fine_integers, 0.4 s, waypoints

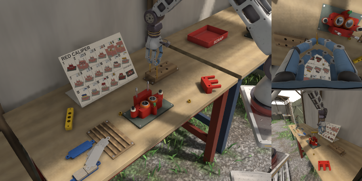R 702 -297 1042, 0 -1 -100, 47 88 0, 1, tips 18 -7 146, 18 10 146, -18 6 146, -18 -5 146. Base. Camera 626 873 1752, 12 -78 -61, -99 -12 -5
70225,-29681,104236,7631,30418,-62,82,1843,-695,14647,1842,987,14649,-1842,612,14567,-1842,-530,14573,0,0,0

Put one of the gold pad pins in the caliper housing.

69327,-20916,102106,5472,30868,1,7,1843,39,14360,1842,-144,14158,-1842,-302,14149,-1842,454,14085,-1,1,0
